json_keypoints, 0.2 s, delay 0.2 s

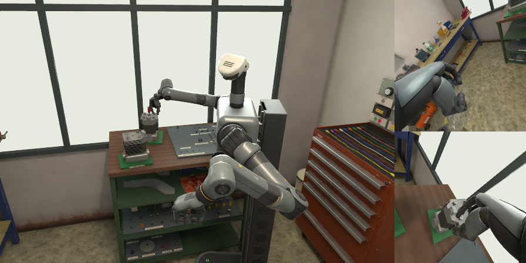R 523 -532 243, -1 -1 -100, 76 -65 0, 12, tips 17 27 124, 25 66 125, 6 44 75, -13 40 67. L 220 510 284, 0 0 -100, -98 19 0, 10, tips 18 -28 107, 26 -65 109, 6 -44 75, -13 -40 67. Camera 154 1247 957, 5 -90 -43, -100 -6 2
{"right": {"points": [524.0, -530.7, 363.0, 511.3, -522.0, 242.9, 535.2, -542.6, 243.1], "thumb": [17.0, 26.6, 123.8], "index": [25.2, 65.7, 124.7], "middle": [5.6, 43.7, 75.2], "ring": [-13.1, 40.3, 66.9]}, "left": {"points": [219.7, 510.6, 404.3, 204.9, 513.2, 284.3, 234.4, 507.4, 284.3], "thumb": [17.6, -27.8, 107.4], "index": [25.6, -65.0, 109.0], "middle": [5.6, -43.8, 74.6], "ring": [-13.1, -40.3, 66.7]}}

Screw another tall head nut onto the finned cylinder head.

{"right": {"points": [476.7, -637.2, 331.2, 464.2, -628.6, 211.1, 487.0, -650.4, 211.3], "thumb": [16.9, 26.9, 123.7], "index": [25.0, 66.0, 124.8], "middle": [5.6, 43.7, 75.3], "ring": [-13.1, 40.3, 67.0]}, "left": {"points": [219.9, 510.7, 404.1, 204.9, 513.4, 284.2, 234.7, 507.5, 284.1], "thumb": [17.6, -27.6, 107.5], "index": [25.4, -65.1, 108.7], "middle": [5.6, -43.9, 74.2], "ring": [-13.1, -40.2, 66.8]}}
